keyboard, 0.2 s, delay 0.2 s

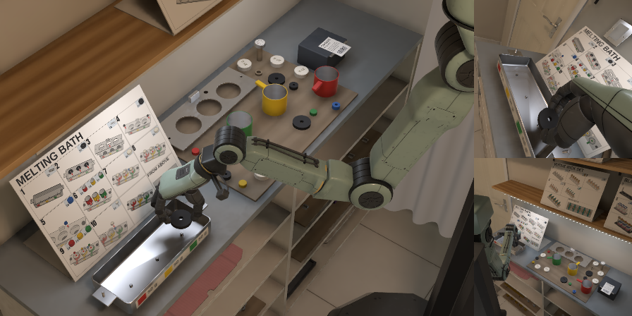R -140 1335 1077, 0 100 0, -100 0 4, 46, tips 20 21 149, 31 87 150, 8 86 150, -14 51 68. Base. Camera 1422, 0 72 69, 100 0 0

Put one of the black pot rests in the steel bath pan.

> a2 f26 w2 x15
